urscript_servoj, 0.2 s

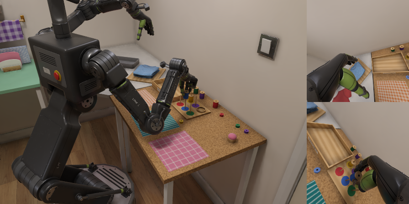R joints 14 30 11 119 31 -96 6, 455 -354 115, 2 0 -100, 100 -2 2, 22, tips 15 26 124, 23 62 126, 6 64 126, -10 43 56, -22 42 50. L joints 111 7 -80 89 73 -98 79, 479 -63 366, 0 0 -100, -100 0 0, 96, tips 15 12 123, 21 -106 124, 4 -106 125, -13 -107 122, -28 -104 102. Torso joints 398. Base. Camera -513 -910 731, 66 53 -52, 62 -78 -1
servoj([0.2420, 0.5271, 0.1986, 2.0796, 0.5459, -1.6832, 0.1076]) # right
rq_move(198) # right
set_thumb([0.015, 0.026, 0.124]) # right
set_index([0.023, 0.062, 0.126]) # right
set_middle([0.006, 0.064, 0.126]) # right
set_ring([-0.010, 0.043, 0.056]) # right
set_little([-0.022, 0.042, 0.050]) # right
servoj([1.9313, 0.1145, -1.3890, 1.5458, 1.2811, -1.7064, 1.3858]) # left
rq_move(0) # left
set_thumb([0.015, 0.012, 0.123]) # left
set_index([0.021, -0.106, 0.124]) # left
set_middle([0.004, -0.106, 0.125]) # left
set_ring([-0.013, -0.107, 0.122]) # left
set_little([-0.028, -0.104, 0.102]) # left
set_torso([0.398])
set_base([0.000, 0.000, 0.0000])

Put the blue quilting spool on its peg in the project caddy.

servoj([0.2292, 0.5232, 0.1994, 2.0749, 0.5411, -1.6676, 0.1029]) # right
rq_move(237) # right
set_thumb([0.016, 0.038, 0.121]) # right
set_index([0.023, 0.056, 0.124]) # right
set_middle([0.006, 0.058, 0.123]) # right
set_ring([-0.010, 0.044, 0.056]) # right
set_base([0.000, 0.000, 0.0001])
